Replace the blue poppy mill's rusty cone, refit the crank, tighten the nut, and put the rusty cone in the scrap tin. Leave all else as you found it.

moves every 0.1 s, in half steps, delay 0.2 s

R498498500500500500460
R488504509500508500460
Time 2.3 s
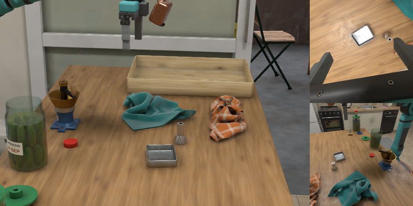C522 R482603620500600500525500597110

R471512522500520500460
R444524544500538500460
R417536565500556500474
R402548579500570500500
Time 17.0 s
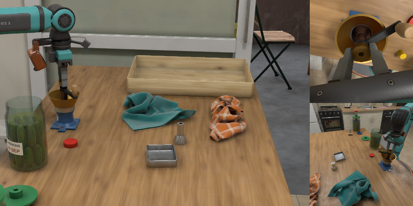C522 R419655674500600500539500408030

R497492501500504500511
R497492501500514500500
R498494499500550500500
R500500500500590500500
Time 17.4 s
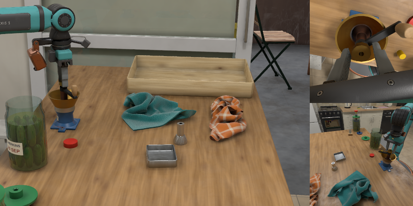C522 R419654674500600500537500407041

R500500500500620500500
R498500502500630500500
R498500500500632500500
R498500500500632500500
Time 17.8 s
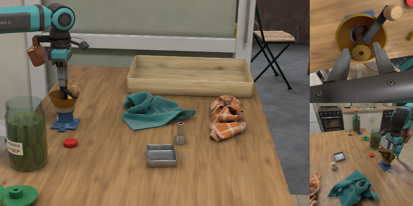C522 R419654674500600500486500401041

R498500501500630500500
R498498501500630500500
R497498500501630499500
R498498499501632498500
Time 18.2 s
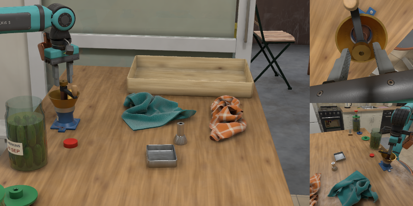C522 R419654674500600500414500450041

R498500499500632500500
R498500502500632500500
R498500502500632500500
R498498501500630500500
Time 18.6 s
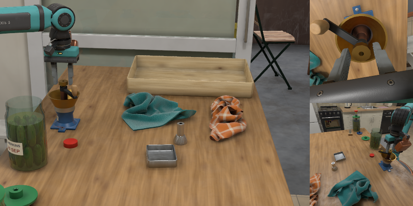C522 R419654674500600500404500527041

R498498501502630499500
R498500501500630500500
R497500500500632500500
R498500499498632499500
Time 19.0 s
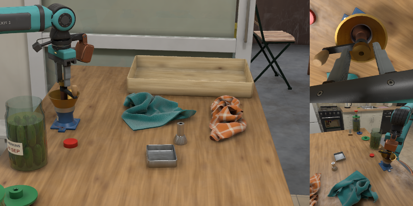C522 R419654674500600500452499588041

R498498499498632499500
R498498502500630500500
R498498502500630500500
R498500501500632500500
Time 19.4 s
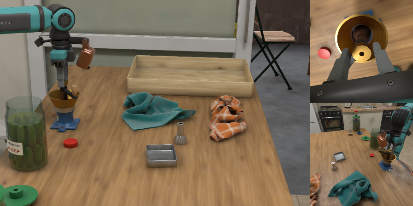C522 R419655674500600500530500595041

R500500500500632500500
R500500500500632500500
R499498502500630500500
R497498501499630502500
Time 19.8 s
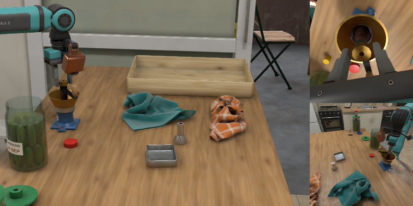C522 R419655674500600501589500545041

R498500501499630502500
R498500500500632500500
R500500500500612500500
R498498501500570500500
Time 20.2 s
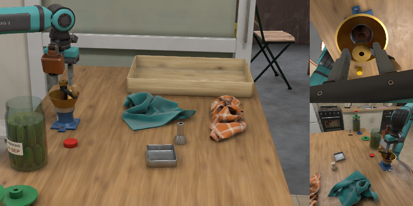C522 R419655674500600500595500467041

hold
hold
hold
hold
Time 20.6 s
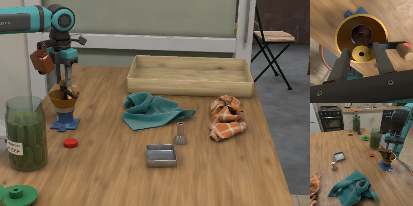C522 R419655674500600500580500440041

R498498501500500500460
hold
hold
hold
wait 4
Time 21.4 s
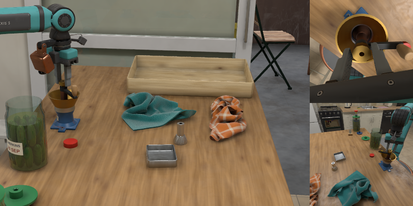C522 R419655674500600500580500440030

R497500500500480500500
R497498500500438500500
R497498500500398500500
R498498501500374500500
R498498501499368498500
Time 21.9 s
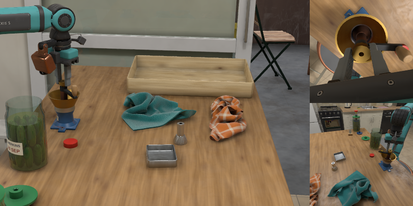C522 R419655674500600500591500458030

R498498500500368498500
R498498500500368500500
R498498499500368500500
R498498499500368500500
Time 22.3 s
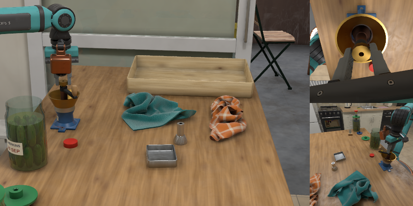C522 R419655674500600500594500535030

R500498500501368498500
R500496500502368499500
R498496501500368500500
R498496501499368498500
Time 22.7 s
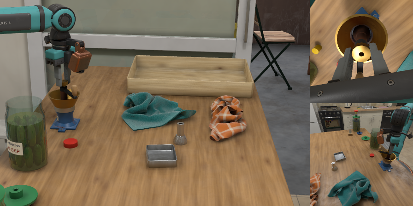C522 R419655674500600500539500592030

R498496500500368500500
R500496500500368500500
R500496500500368500500
R499496502500368500500
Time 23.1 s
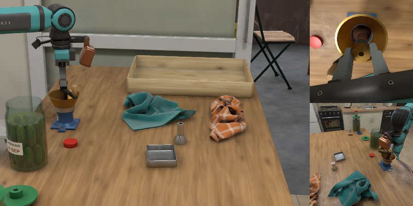C522 R419655674500600500461500592030

R499496502500368500500
R498496501500368500500
R498496501500368500500
R498494501500368500500
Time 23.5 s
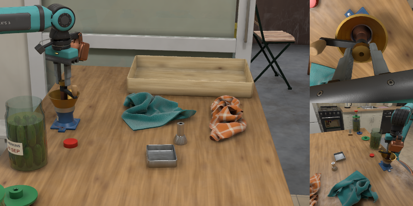C522 R419655674500600500407500536030

R498494502500368500500
R498494502500368500500
R497494501500368500500
R497494501500368500500
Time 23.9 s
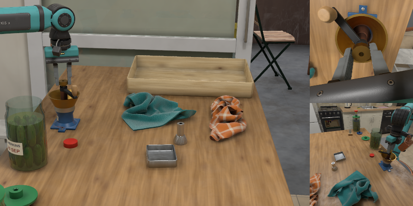C522 R419655674500600500409500458030

R499494501500368500500
R498494501500368500500
R498494501500366500500
R498494500500370500500
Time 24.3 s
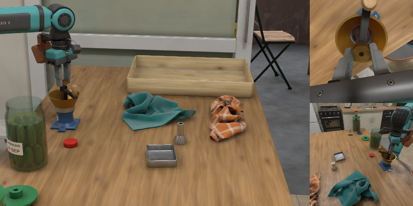C522 R419654674500600500468500405030

R498494500500404500500
R498494500500448500500
hold
hold
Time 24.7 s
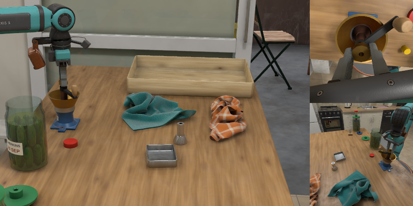C522 R419654674500600500536500407030

hold
R497494501500504500511
R497494501500514500500
R497494501500550500500
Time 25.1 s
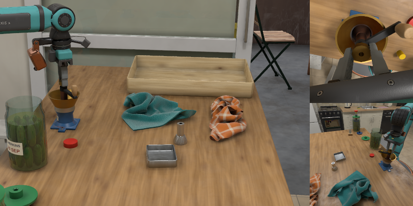C522 R419654674500600500539500408030

R498498499500590500500
R500500500500620500500
R498500500500630500500
R498500502500632500500
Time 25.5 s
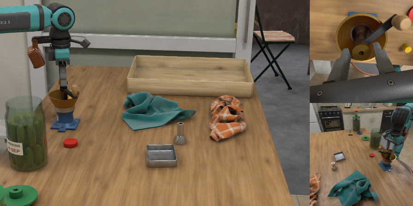C522 R419654674500600500506500400041

R498500500500630500500
R498498501500630500500
R498498501500632500500
R499498501500632500500
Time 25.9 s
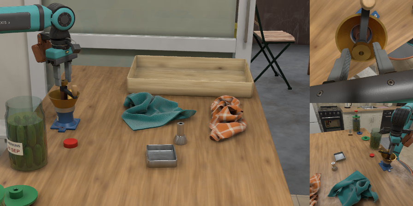C522 R419654674500600500432500426041

R498500499500632500500
R498500499501630498500
R498500500500630498500
R498498500500630498500
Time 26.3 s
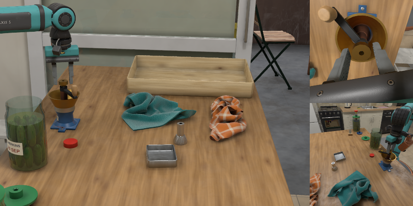C522 R419654674500600500400500498041

R498498501500632500500
R498498501502632499500
R498500501502632499500
R499500502500632500500
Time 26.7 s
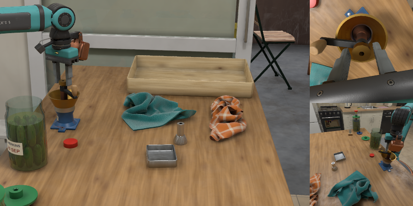C522 R419654674500600500428500570041

R497500501500630500500
R498500501500630500500
R498498500500630500500
R498498500500632500500
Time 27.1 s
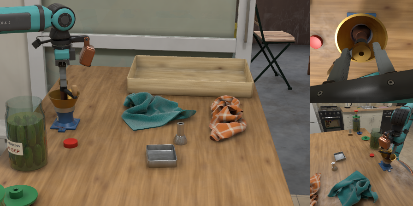C522 R419654674500600500500500600041

R498498501500632500500
R498500501498632501500
R498500501498632501500
R499500502500630500500
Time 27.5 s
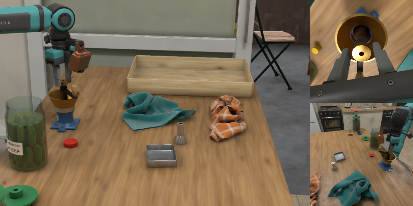C522 R419654674500600501572499569041

R499498502500630500500
R498498499500630500500
R500500500500632500500
R498500500500612500500
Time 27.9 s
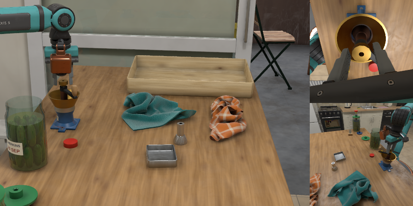C522 R419654674500600500600500497041

R498500501500570500500
R498498501
hold
hold
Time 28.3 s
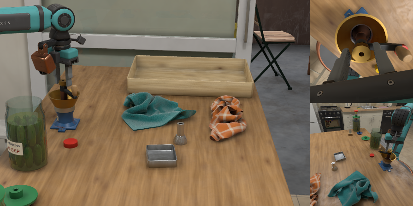C522 R419655674500600500581500441041

hold
R498498501500500500460
hold
hold
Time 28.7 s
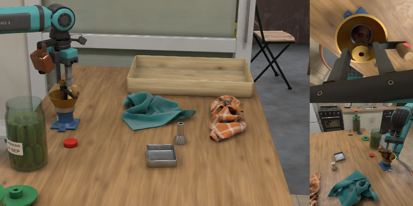C522 R419655674500600500580500440033

hold
R498498501500480500500
R498498501500438500500
R498498501500398500500
R498498501500374500500
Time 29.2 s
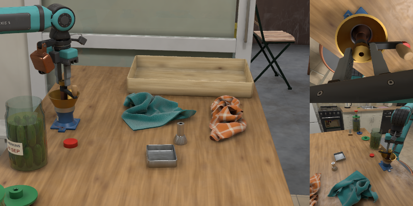C522 R419655674500600500584500445030

R498498501500368500500
R498498500500368500500
R498498500500368500500
R498498499500368500500
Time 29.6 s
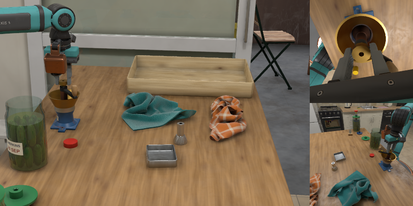C522 R419654674500600500599500516030

R498498499500368500500
R499496502500368500500
R498496501500368500500
R498496501500368500500
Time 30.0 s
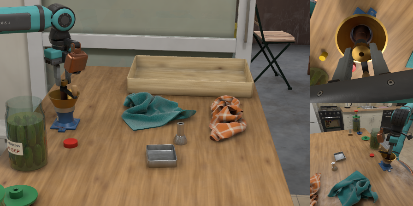C522 R419654674500600500557500582030

R498496501500368500500
R498496500500368500500
R498496500500368500500
R500496500500368500500
